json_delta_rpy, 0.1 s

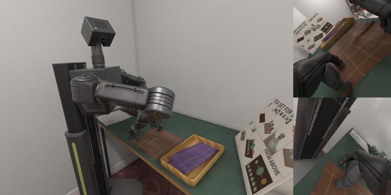R 204 20 13, -1 1 -100, -71 70 1, 44, tips 12 11 105, 20 68 106, 5 68 106, -8 34 55, -18 33 50. L 334 135 13, 1 -1 -100, -71 70 -1, 45, tips 13 -11 104, 20 -68 105, 5 -68 105, -8 -33 55, -18 -33 50. Base. Camera 369 -721 483, -9 96 -27, 99 8 -6

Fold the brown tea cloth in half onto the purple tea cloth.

{"right": {"position": {"x": -0.5, "y": -0.8, "z": 3.1}, "grip": 0.49}, "left": {"position": {"x": 0.0, "y": 0.1, "z": 3.0}, "grip": 0.63}}
